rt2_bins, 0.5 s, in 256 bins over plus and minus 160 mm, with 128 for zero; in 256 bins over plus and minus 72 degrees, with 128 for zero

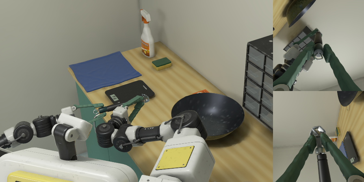R 743 -1 216, 98 -22 1, 0 -5 -100, 12. L 656 137 207, 58 -81 6, 48 40 78, 22. Camera -717 -575 1310, 77 31 -55, 33 -94 -7

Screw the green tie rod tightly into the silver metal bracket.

0 128 128 128 128 128 128 254 128 128 128 128 128 128 174
